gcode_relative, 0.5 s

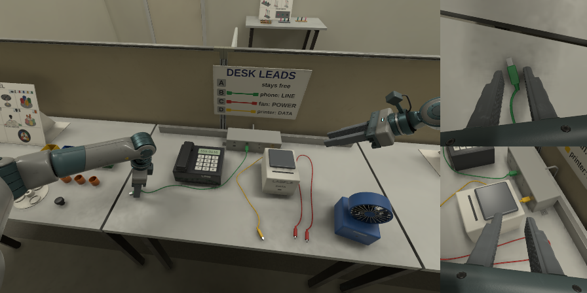R 651 -312 257, 33 62 -71, 88 -47 0, 35. L 516 394 18, -12 33 -94, 94 35 0, 30. Base. Camera 133 9 719, 69 8 -72, 11 -99 0

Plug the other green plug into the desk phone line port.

T2 G91 G1 X-0.2 Y-0.2 Z-0.5 A0.0 B0.1 C0.1 S0.2
